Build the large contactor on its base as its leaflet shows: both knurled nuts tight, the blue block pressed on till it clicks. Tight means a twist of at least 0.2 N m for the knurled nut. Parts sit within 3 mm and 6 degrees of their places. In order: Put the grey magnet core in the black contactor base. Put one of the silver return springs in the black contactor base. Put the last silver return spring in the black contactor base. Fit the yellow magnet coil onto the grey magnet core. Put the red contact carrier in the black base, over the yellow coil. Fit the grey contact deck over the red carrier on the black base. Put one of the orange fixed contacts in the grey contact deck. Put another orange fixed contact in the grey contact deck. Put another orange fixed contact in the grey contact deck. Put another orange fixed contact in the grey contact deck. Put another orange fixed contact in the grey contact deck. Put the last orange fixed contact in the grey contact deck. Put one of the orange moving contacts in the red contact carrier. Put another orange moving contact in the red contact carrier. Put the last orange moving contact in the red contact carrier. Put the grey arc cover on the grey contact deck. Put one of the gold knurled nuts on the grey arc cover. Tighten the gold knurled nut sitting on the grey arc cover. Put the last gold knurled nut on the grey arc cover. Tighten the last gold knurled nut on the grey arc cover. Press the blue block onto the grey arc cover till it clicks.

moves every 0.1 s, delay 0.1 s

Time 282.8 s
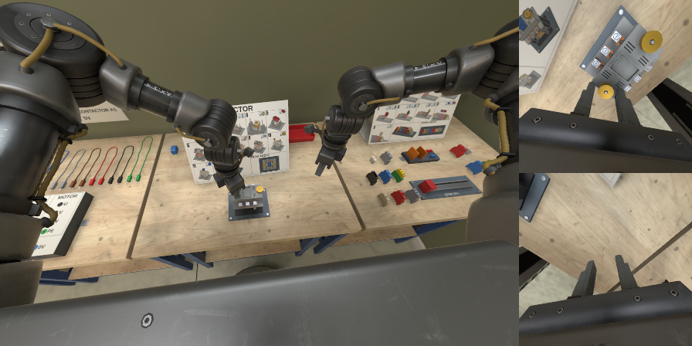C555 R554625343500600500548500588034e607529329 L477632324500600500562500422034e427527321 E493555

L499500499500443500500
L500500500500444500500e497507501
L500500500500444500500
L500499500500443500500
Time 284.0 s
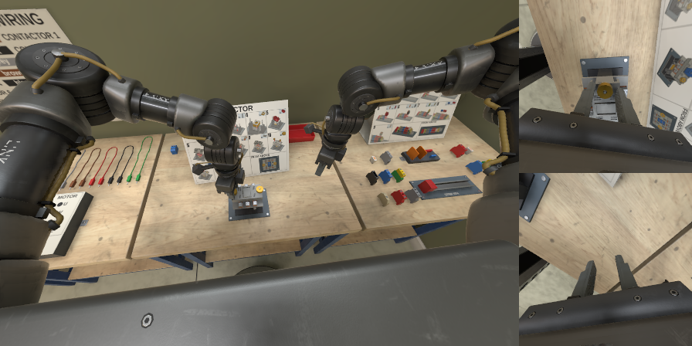C555 R554625343500600500548500588034e607528329 L478632324500600500495500600034e423537322 E493555

L500500500500444500500e499503500
L500500500500455500500
L500499500500477500500
hold
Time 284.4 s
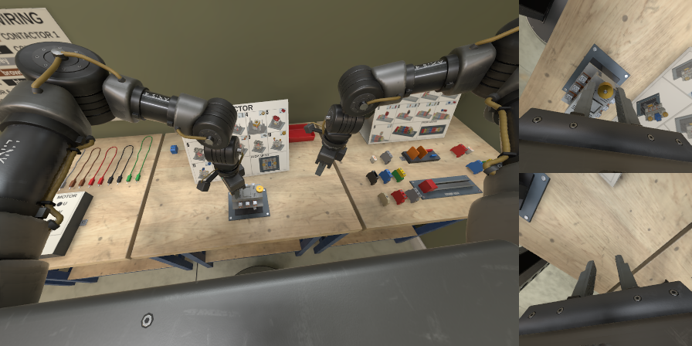C555 R554624343500600499548500588034e607528329 L478632324500600500441500580034e423537322 E493555

hold
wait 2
L500501500
L500502500
hold
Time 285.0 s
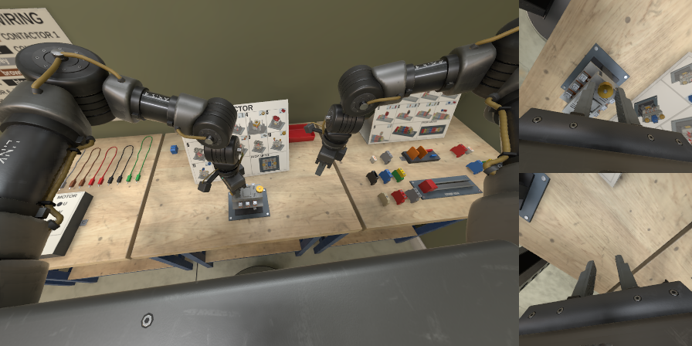C555 R554624343500600500548500588034e607528329 L477632324500600500439500579034e422538322 E493555

hold
hold
L500500499500500500480
hold
hold
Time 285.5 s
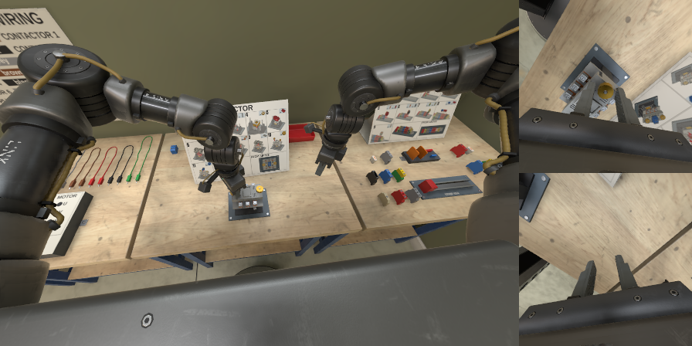C555 R554624343500600500548500588034e607528329 L478632324500600500439500579030e422538322 E493555

L500500500
hold
hold
L500500500500512500500
L500500500500534500500
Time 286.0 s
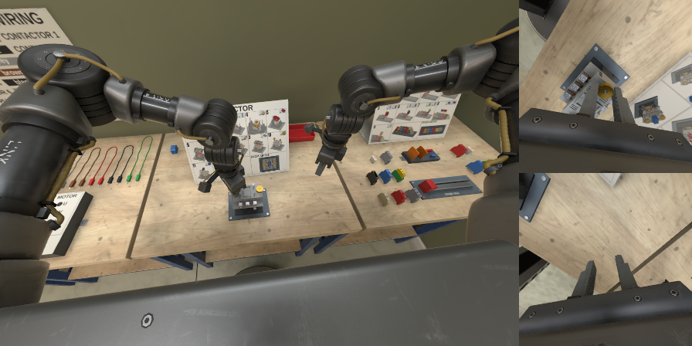C555 R554624343500600500548500588034e607528329 L478632324500600500440500580024e423538322 E493555

L500500500500551500500
L500500500500558500500e504489499
L500500500500559500500
L500500500500558500500
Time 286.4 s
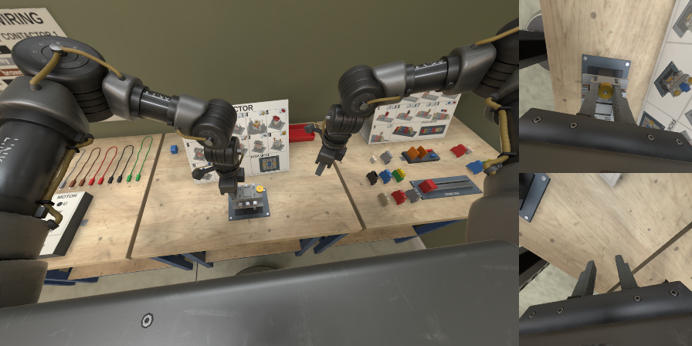C555 R554624343500600500548500588034e607528329 L478632324500600500507500600024e423536322 E493555

L500500500500558500500
L500500500500559500500e506489499
L500500500500559500500
L500500500500559500500
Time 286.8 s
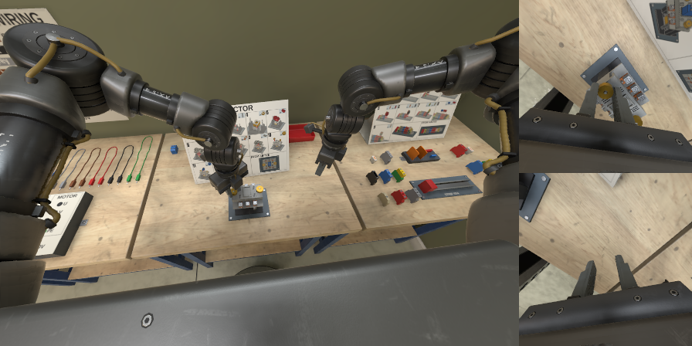C555 R554624343500600500548500588034e607529329 L478633324500600500579500562024e425532322 E493555

L500500500500558500500
L500500500500558500500
L500500500500558500500e508488498
L500500500501558500500
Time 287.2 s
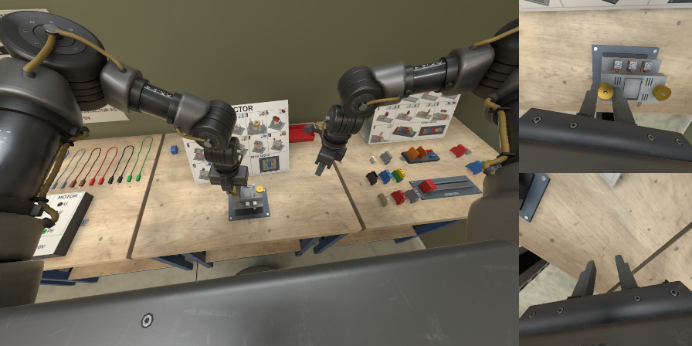C555 R554625343500600500548500588034e607529329 L478633324500600500599500484024e426529321 E493555

L500500500501559500500
L500499500500558500500
L500499500500558501500
L500499500500559500500e508490498
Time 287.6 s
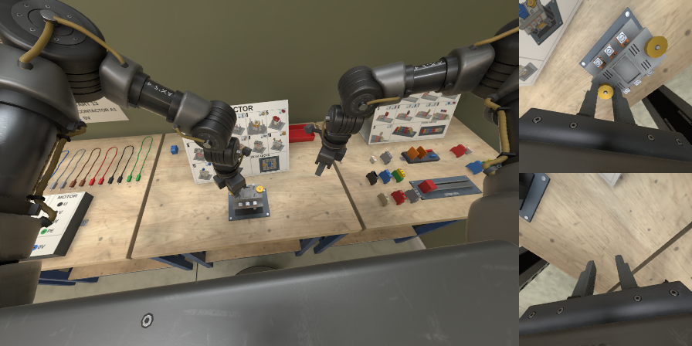C555 R554625343500600500548500588034e607528329 L478633324500600500546500411024e430524320 E493555

L500499500500559500500
L500499500500559500500
L500499500500547500500e507491497
L500499500500525500500
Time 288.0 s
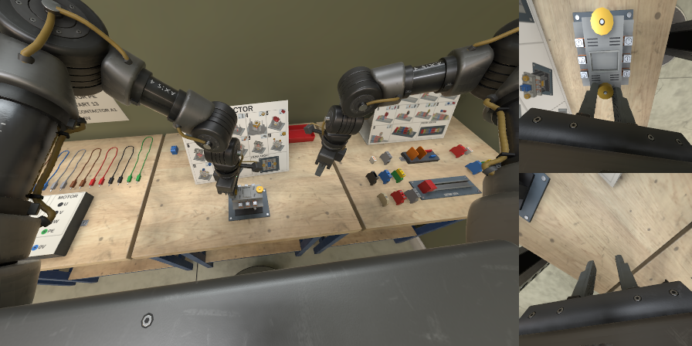C555 R554625343500600500548500588034e607529329 L477633324500600500477500403025e432522320 E493555

hold
hold
hold
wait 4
L500499500500518500500
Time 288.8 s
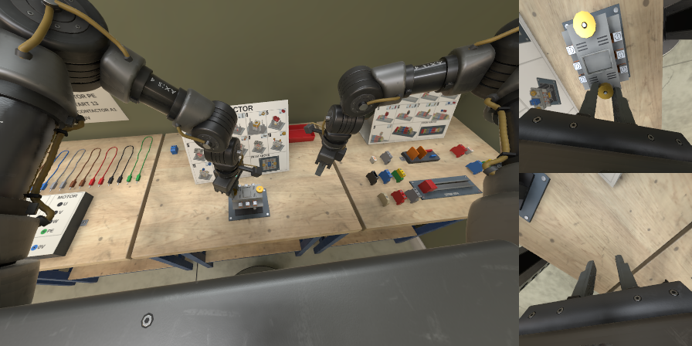C555 R554625343500600500548500588034e607528329 L478633324500600500465500407024e433520319 E493555

L500499500500537500500e500499500
L500499500500547500500e497501501
L500499500500545500500
L500499500500530500500
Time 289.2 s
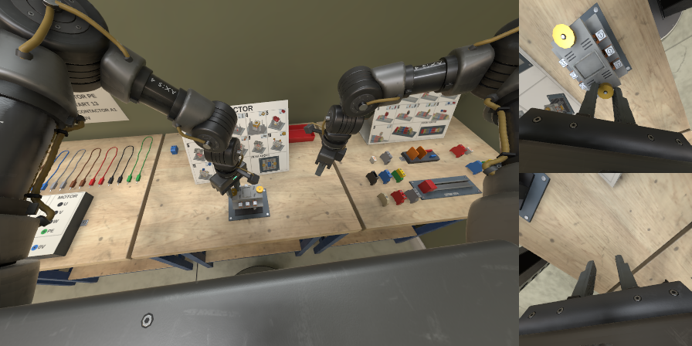C555 R554625343500600500548500588034e607529329 L477633324500600500425500434025e433520319 E493555

hold
hold
hold
L500499500500501500510
hold
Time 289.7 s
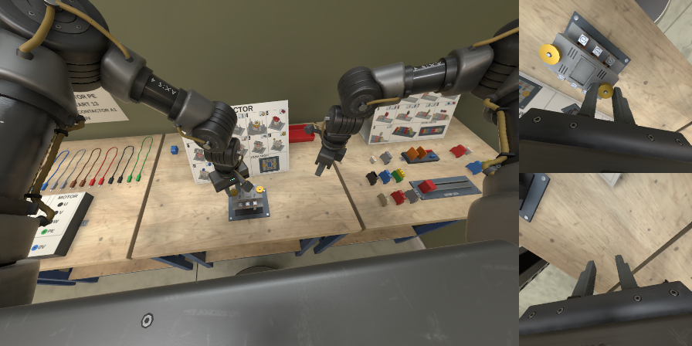C555 R554625343500600500548500588034e607529329 L477633324500600500415500447024e434520319 E493555

hold
hold
L500500499500493500500
L500500499500479500500
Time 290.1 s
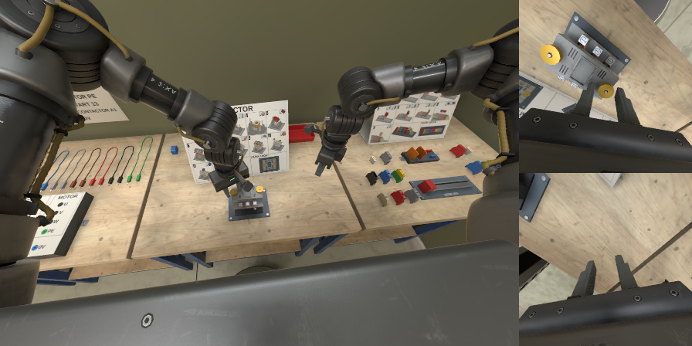C555 R554625343500600500548500588034e607529329 L477633324500600500415500448034e433520319 E493555

L500500500500468500500
L499500500500464500500
L500500500500471500500
L499500500500485500500
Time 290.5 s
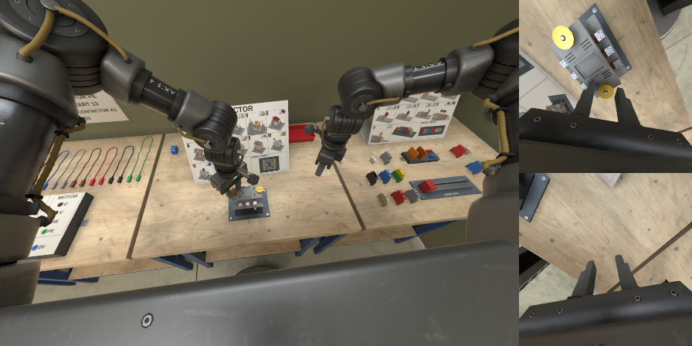C555 R554625343500600500548500588034e607529329 L477633324500600500445500416034e431522320 E493555

L500500500
hold
hold
hold
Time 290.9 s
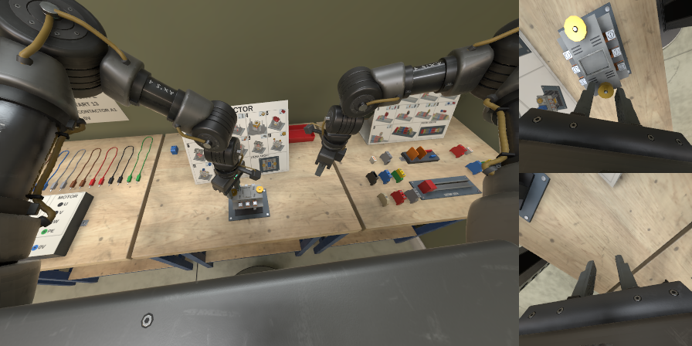C555 R554625343500600500548500588034e607529329 L477633324500600500452500412034e431522320 E493555

hold
hold
L500501499
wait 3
L499500500500500500480
hold
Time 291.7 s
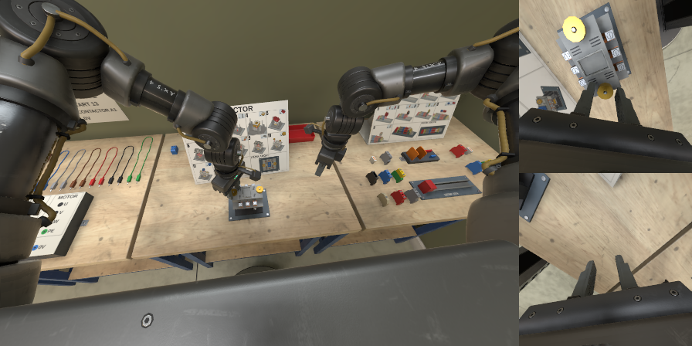C555 R554625343500600500548500588034e607529329 L478633324500600500452500412034e431523320 E493555

hold
hold
L500500500500510500500
L500500500500527500500e506493498
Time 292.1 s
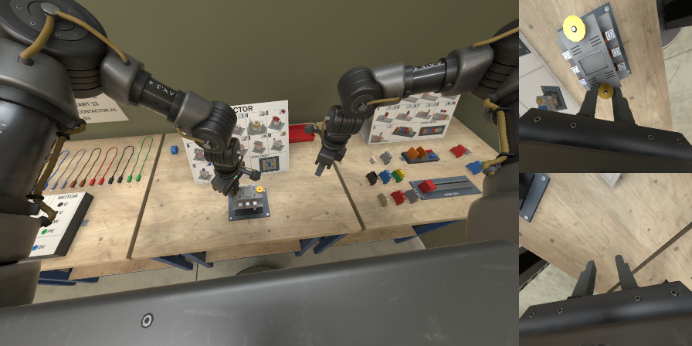C555 R554625343500600500548500588034e607529329 L477633324500600500452500412024e431523320 E493555

L500500500500541500500
L500499500500548500500
L500499499500539500500
L500499499500520500500
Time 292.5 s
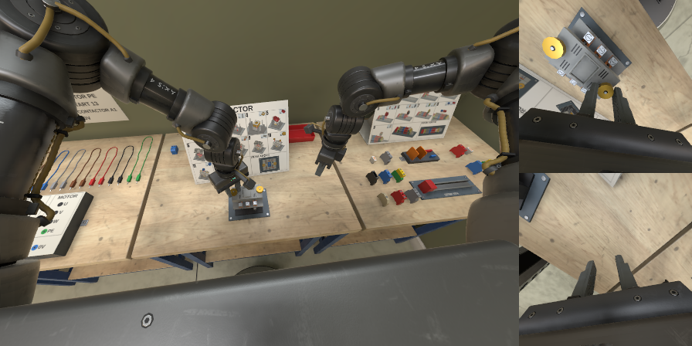C555 R554625343500600500548500588034e607529329 L477633324500600500413500451025e433519319 E493555

hold
hold
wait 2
L500499500500501500516
hold
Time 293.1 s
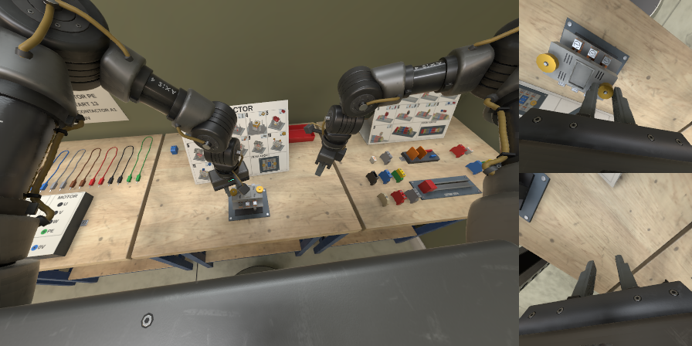C555 R554625343500600500548500588034e607529329 L477633324500600500408500460024e434519319 E493555

hold
hold
hold
hold
L498493500500499500500
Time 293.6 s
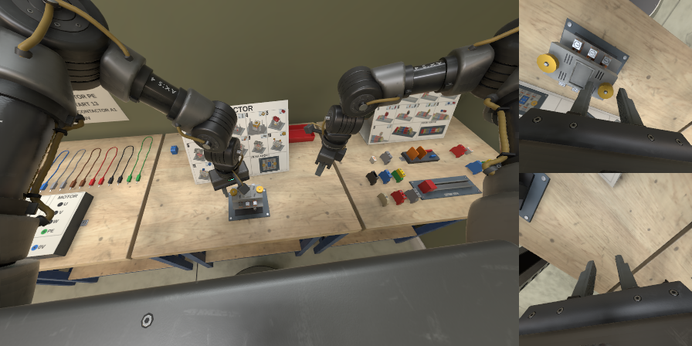C555 R554625343500600500548500588034e607529329 L477633324500600500408500461040e434519319 E493555

L494481502500496500500
L485472506499488499500
L472472510498478498500
L462479515497470498500
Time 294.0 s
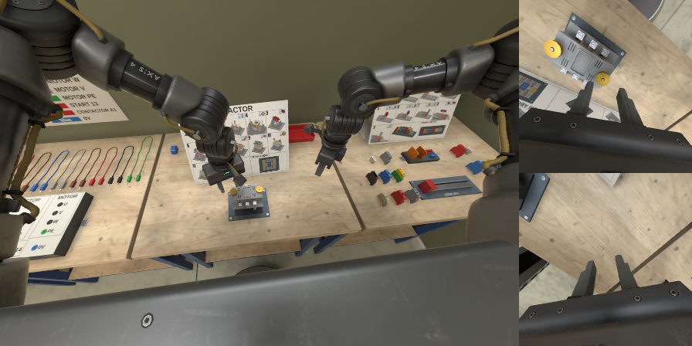C555 R554625343500600500548500588034e606529329 L471623326501600499416500446040e424512316 E493555

L458487519497466498500e449504492
L458495521497466498500e449511492
L459499522498465497500
L460501523498465497500
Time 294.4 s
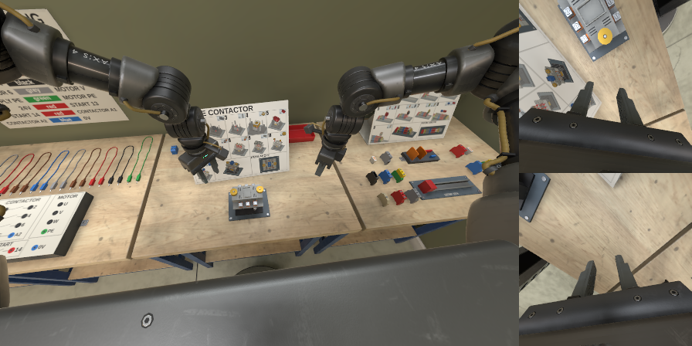C555 R554625343500600500548500588034e607529329 L457620333506600497446500416040e410514313 E493555

L462501523499465497500
L462501526499465497500e463519489
L463501528500465497500e466520489
L464502528500466496500e473517490
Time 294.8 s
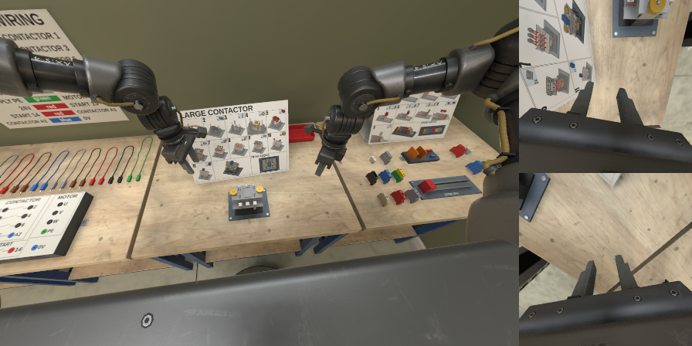C555 R554625343500600500548500588034e607529329 L439620344512599500499500400040e390522307 E493555

L465502530501465497500
L466501531502465497500
L467501532502465497500
L467501534502465497500
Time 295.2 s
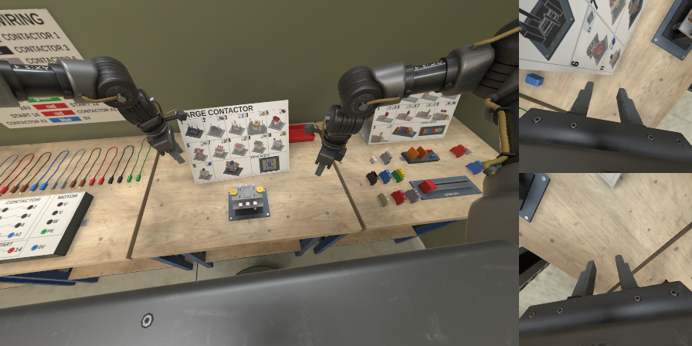C555 R554625343500600500548500588034e607529329 L424621357515598508548500412040e382527304 E493555

L468502535502465497500
L469502536503465498500
L469501538504465498500
L471502538504466499500
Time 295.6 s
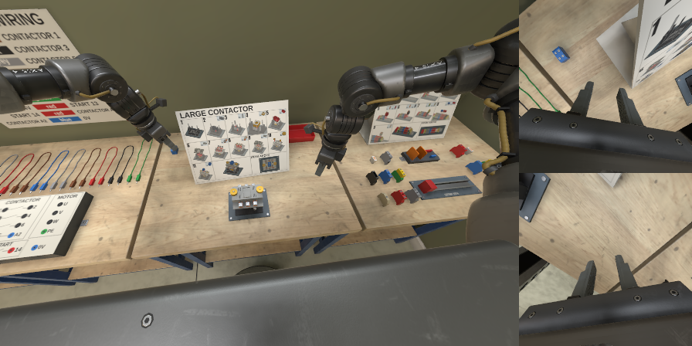C555 R554625343500600500548500588034e607529329 L412622370513598517581499441040e381531304 E493555

L471504539504466499500
L472510540504466499500
L473519541504466500500
L477531536503470500500
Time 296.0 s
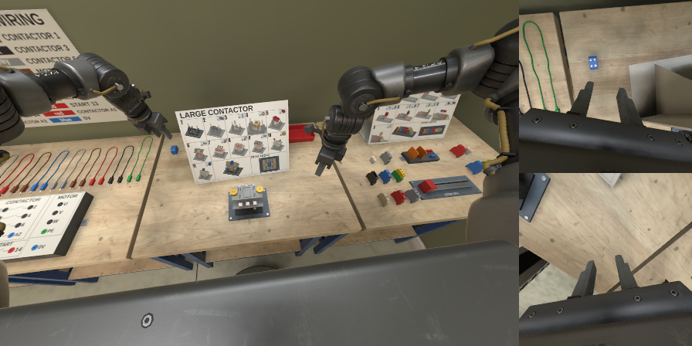C554 R554625343500600500548500588034e607529329 L400625386504596526599499487040e385538308 E493555

L485542526503479501500
L492545515502488501500
L498538506
L500525501
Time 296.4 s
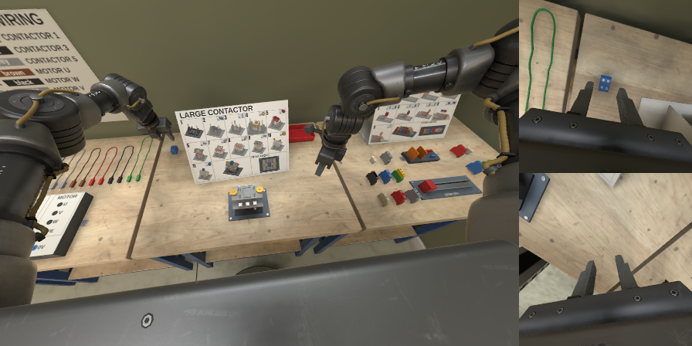C555 R554625343500600500548500588034e607529329 L394641395496596529599499514040e398553315 E493555

hold
L501503500
hold
hold
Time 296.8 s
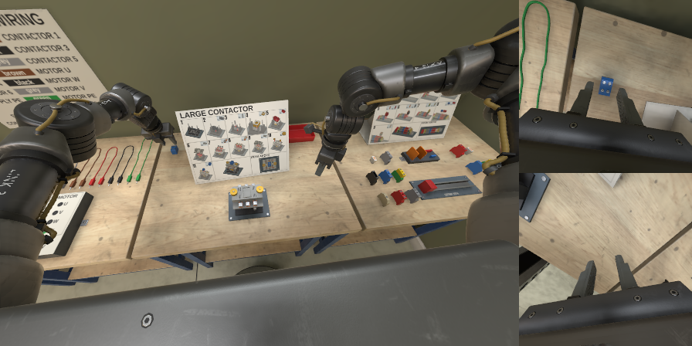C555 R554625343500600500548500588034e607529329 L394645395496596529599500514040e401558316 E493555

L501507501
L502515501
L503522501
L502523501
